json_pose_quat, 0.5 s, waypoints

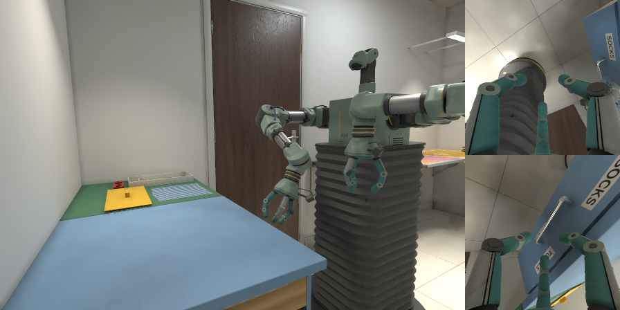R 530 15 774, 47 0 -88, 88 0 47, 50, tips 0 -29 147, 27 24 147, -27 20 148. L 370 230 920, 3 0 -100, 100 1 3, 60, tips 0 38 147, 33 -19 147, -33 -19 147. Base. Camera 1031 701 1104, -43 -89 -11, -90 44 -2
{"right": {"position": [0.530, 0.015, 0.774], "rotation": [0.172, 0.686, 0.685, 0.172], "gripper": 0.050, "thumb": [0.000, -0.029, 0.147], "index": [0.027, 0.024, 0.147], "middle": [-0.027, 0.020, 0.148]}, "left": {"position": [0.370, 0.230, 0.920], "rotation": [0.012, 0.705, 0.709, 0.010], "gripper": 0.060, "thumb": [0.000, 0.038, 0.147], "index": [0.033, -0.019, 0.147], "middle": [-0.033, -0.019, 0.147]}, "base": [0.000, 0.000, 0.000]}

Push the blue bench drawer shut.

{"right": {"position": [0.464, -0.058, 0.836], "rotation": [0.110, 0.701, 0.696, 0.111], "gripper": 0.045, "thumb": [0.000, -0.030, 0.147], "index": [0.026, 0.016, 0.147], "middle": [-0.026, 0.015, 0.147]}, "left": {"rotation": [0.011, 0.705, 0.709, 0.011]}}
